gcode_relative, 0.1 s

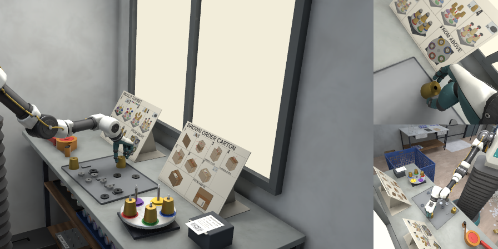R 615 -326 49, 0 0 -100, 100 0 0, 51, tips 15 14 124, 23 80 126, 6 80 125, -10 40 66, -21 39 60. Base. Camera -802 -1439 827, 84 45 -31, 49 -87 7

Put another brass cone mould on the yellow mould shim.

G91 G1 X-0.8 Y0.3 Z-0.7 A0.0 B0.0 C0.0 S51.4
